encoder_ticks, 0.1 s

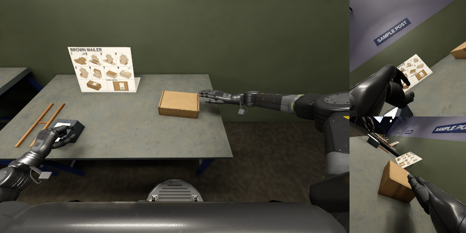R joints 85 44 -127 63 18 41 62, 571 -225 66, 20 39 -90, 41 80 44, 29, tips 56 104 74, 27 143 97, 4 153 102, -18 145 98, -40 122 87. L joints -46 40 38 109 -34 24 87, 342 476 135, 72 -15 -68, -67 10 -73, 8, tips 16 -30 123, 16 -62 124, 6 -44 73, -10 -40 65, -21 -39 59. Torso joints 314. Base. Head 0 52. Camera 77 1 616, 60 0 -80, 0 -100 0
3020,2543,609,2765,2251,2516,2757,29,56,104,74,27,143,97,4,153,102,-18,145,98,-40,122,87,1521,2506,2486,3290,1660,2324,3035,8,16,-30,123,16,-62,124,6,-44,73,-10,-40,65,-21,-39,59,314,0,0,2048,2048,2640

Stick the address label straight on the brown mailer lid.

3021,2543,609,2765,2251,2516,2757,30,56,104,74,28,143,97,4,153,103,-18,145,98,-40,123,85,1536,2448,2559,3211,1693,2448,2988,19,15,-22,124,15,-71,125,6,-44,74,-10,-40,67,-21,-39,60,314,0,0,2048,2046,2639
